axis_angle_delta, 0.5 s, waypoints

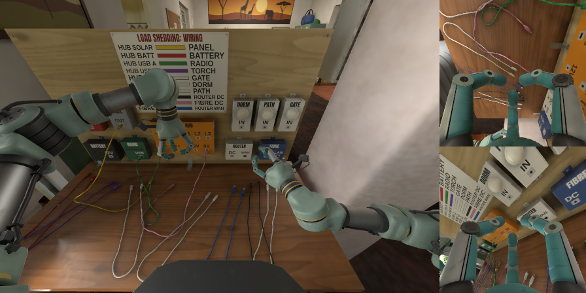R 543 -159 258, 95 31 0, 5 -16 -99, 33, tips 0 -24 147, 21 12 147, -21 12 147. L 532 159 268, 0 0 -100, 86 51 1, 26, tips 0 21 132, 18 -10 132, -19 -10 132. Base. Head 0 36. Camera 114 -1 610, 81 0 -59, 0 -100 0

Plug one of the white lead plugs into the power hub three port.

right position: 0.0 0.1 0.0; gripper: 3.3; thumb: 0.0 0.0 0.0; index: 0.0 0.0 0.0; middle: 0.0 0.0 0.0
left position: 0.0 0.0 0.0; rotation: -0.99 0.08 0.10 0.1; gripper: 14.2; thumb: 0.0 5.9 1.5; index: 5.3 -3.1 1.4; middle: -5.2 -3.1 1.4
base: 0.0 0.0 0.0
